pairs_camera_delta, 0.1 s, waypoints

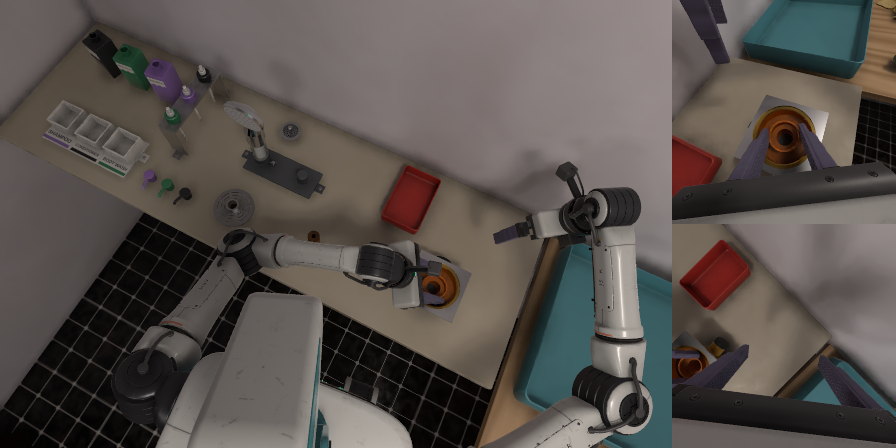R 423 20 910, -5 18 98, 99 -15 8, 128. L 224 139 937, 59 27 76, 2 94 -35, 55. Camera 992, 1 -35 -94

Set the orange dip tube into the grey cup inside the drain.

R: position x=-1 y=-1 z=+0 rotation rx=+0.0 ry=+0.1 rz=+0.1 | L: position x=+0 y=+0 z=-1 grip=+6
